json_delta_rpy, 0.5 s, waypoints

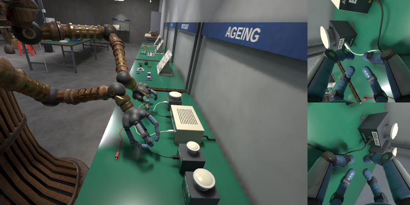R 637 -292 103, 46 -57 -67, -26 -82 52, 37, tips 0 -29 179, 29 0 178, 0 28 178, -28 0 179. L 756 106 105, 70 24 -67, -21 -83 -52, 38, tips 0 29 179, 29 0 178, 0 -28 179, -28 0 178. Camera 468 -770 586, 29 83 -48, 95 -29 8

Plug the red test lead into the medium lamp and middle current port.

{"right": {"position": {"x": -78.5, "y": 61.8, "z": -6.6}, "rotation": {"roll": 0.9, "pitch": 1.4, "yaw": -32.7}, "thumb": {"thumb_x": 0.0, "thumb_y": 0.1, "thumb_z": -0.1}, "middle": {"middle_x": 0.0, "middle_y": 0.1, "middle_z": 0.0}, "ring": {"ring_x": 0.2, "ring_y": 0.1, "ring_z": 0.2}}, "left": {"position": {"x": -47.2, "y": 153.2, "z": -7.7}, "rotation": {"roll": -0.5, "pitch": 1.9, "yaw": 31.6}, "thumb": {"thumb_x": 0.0, "thumb_y": -0.2, "thumb_z": -0.6}, "index": {"index_x": 0.9, "index_y": -0.4, "index_z": 0.7}, "middle": {"middle_x": -0.1, "middle_y": -0.3, "middle_z": 0.1}, "ring": {"ring_x": -0.1, "ring_y": 0.1, "ring_z": 0.0}}}
